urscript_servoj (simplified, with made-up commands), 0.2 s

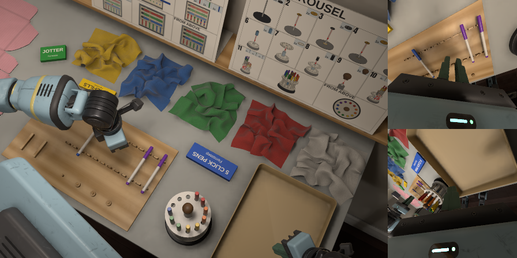R joints 122 31 -79 63 -66 89 -141, 625 -159 170, -10 51 -86, -11 -86 -50, 0. L joints 129 64 -93 113 93 -90 35, 481 322 118, 6 -1 -100, -25 -97 0, 14. Torso joints 354. Base. Camera 380 -150 1163, 25 33 -91, 80 -60 0
right: servoj([2.1223, 0.5406, -1.3816, 1.0995, -1.1437, 1.5500, -2.4687])
right: rq_move(255)
left: servoj([2.2519, 1.1106, -1.6227, 1.9685, 1.6243, -1.5707, 0.6025])
left: rq_move(223)
set_torso([0.354])
set_base([0.000, 0.000, 0.0000])

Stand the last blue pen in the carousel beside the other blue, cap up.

right: rq_move(254)
left: servoj([2.2268, 1.0993, -1.6403, 1.8085, 1.6849, -1.6755, 0.6310])
set_base([0.000, 0.000, 0.0001])
